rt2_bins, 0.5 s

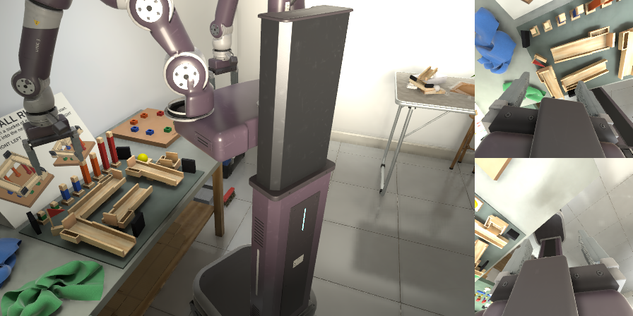R 326 -111 258, 0 -1 -100, 0 -100 1, 94. L 235 504 222, 0 -1 -100, 0 -100 1, 94. Base. Camera -647 599 690, 67 -53 -52, -63 -78 0

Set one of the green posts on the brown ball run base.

0 131 124 126 129 129 128 0 131 124 129 129 129 128 0 170 62 128
